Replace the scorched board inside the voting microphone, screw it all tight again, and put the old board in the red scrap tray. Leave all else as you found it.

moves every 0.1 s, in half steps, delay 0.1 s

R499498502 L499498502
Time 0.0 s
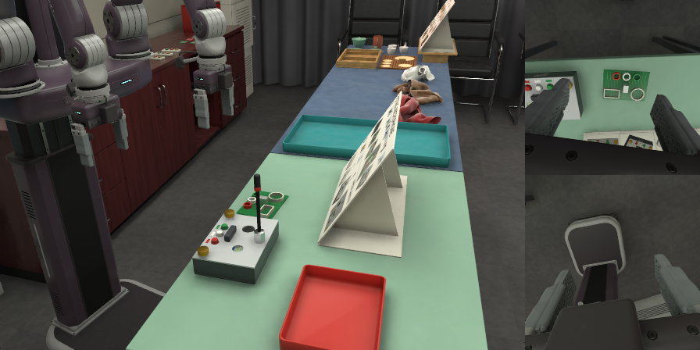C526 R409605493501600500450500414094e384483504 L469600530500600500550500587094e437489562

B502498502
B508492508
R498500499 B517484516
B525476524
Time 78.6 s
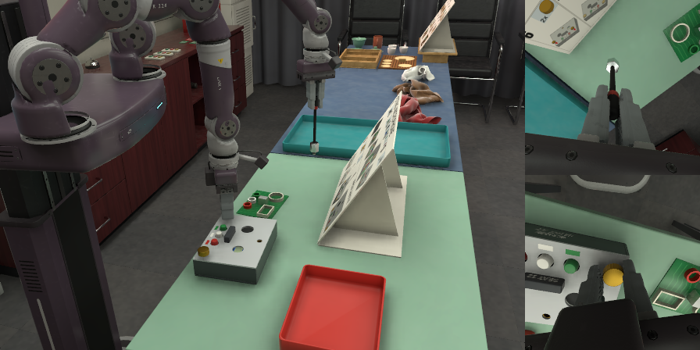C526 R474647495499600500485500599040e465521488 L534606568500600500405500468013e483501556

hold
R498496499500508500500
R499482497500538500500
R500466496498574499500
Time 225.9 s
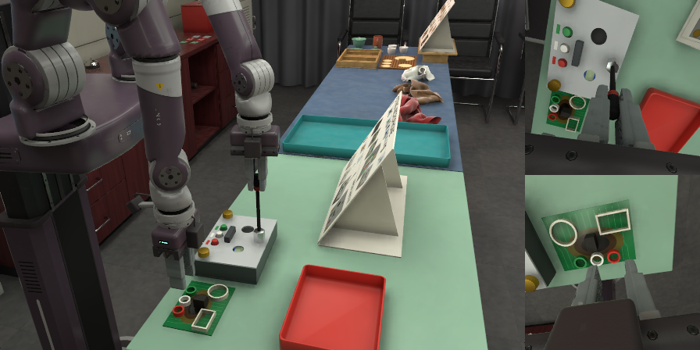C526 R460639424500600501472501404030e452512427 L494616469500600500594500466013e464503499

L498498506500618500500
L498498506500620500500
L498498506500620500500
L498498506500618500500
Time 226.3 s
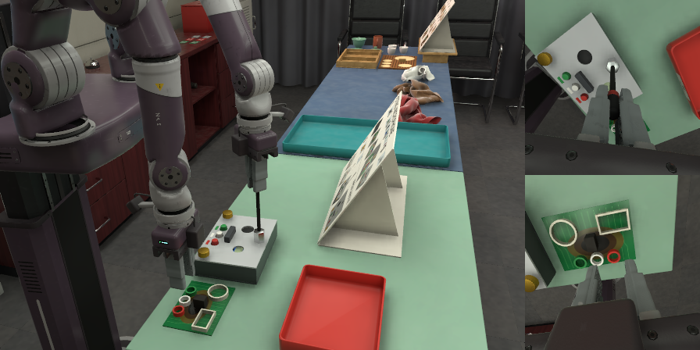C526 R460639424500600501472501404030e452512427 L494616469500600500532500405013e464503499

L498498506500612500500
L498498504500570500500
L498498504500526500500
hold
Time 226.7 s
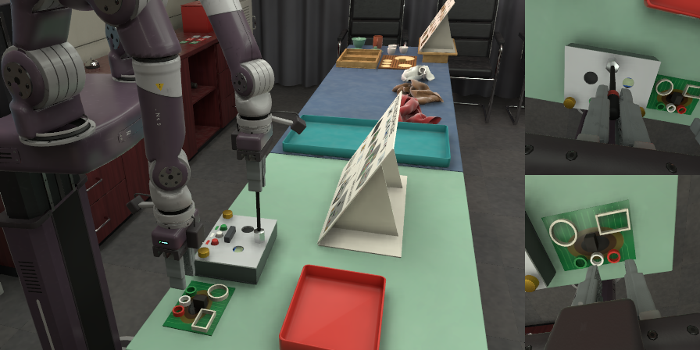C526 R460639424500600501472501404030e452512427 L494616469500600500469500405013e464503499

hold
L498498504500500500517
hold
hold
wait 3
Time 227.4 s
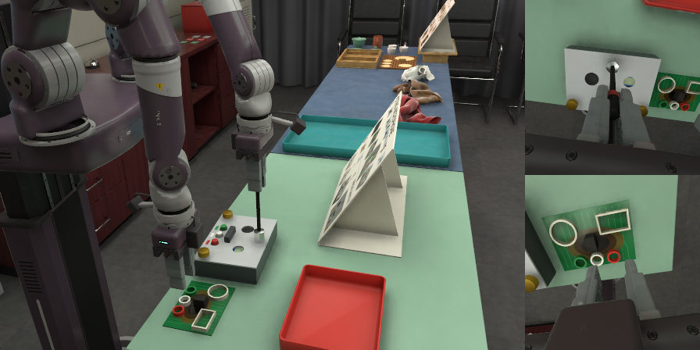C526 R460639424500600501472501404030e452512427 L494616469500600500468500405016e464503499

hold
hold
L499498502500492500500
L499500502500450500500
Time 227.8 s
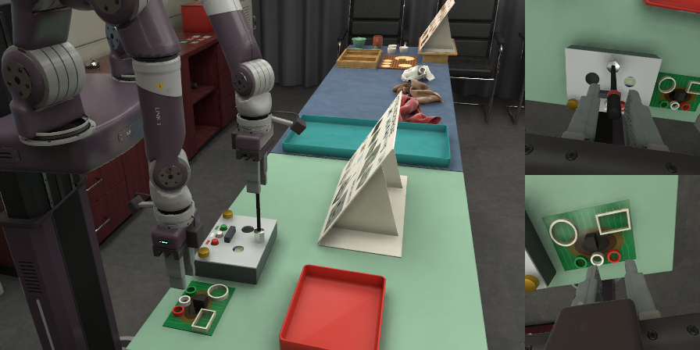C526 R460639424500600501472501404030e452512427 L494616469500600500470500404030e464503499

L497500501500404500500
L497498501500384500500
L498498504501382498500
L498498504501380498500
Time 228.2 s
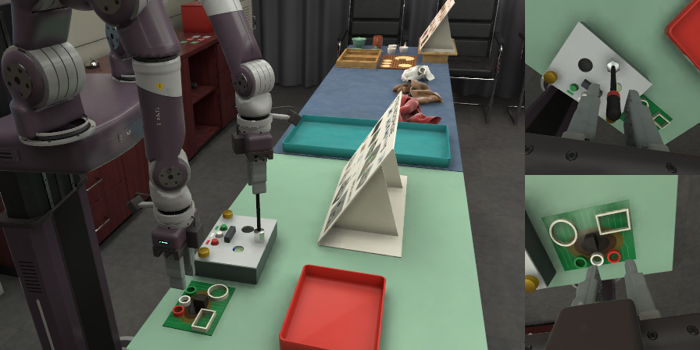C526 R460639424500600501472501404030e452512427 L494616469500600500547500412030e464503499

L497498501500380500500
L497498501500382500500
L499498502500382500500
L498498504500382500500
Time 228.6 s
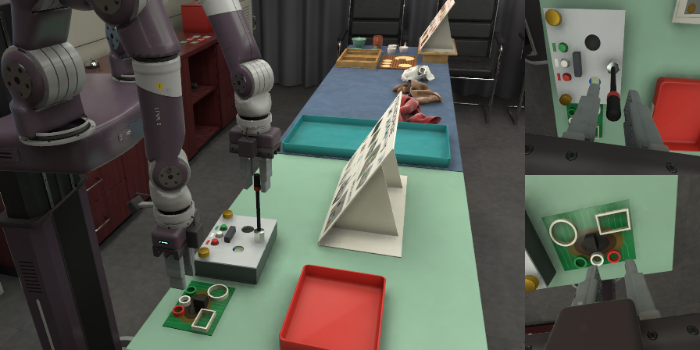C526 R460639424500600501472501404030e452512427 L494616469500600500598500482030e463503499

L498498504500380500500
L499498502500380500500
L497498501500380500500
L497498501500382500500
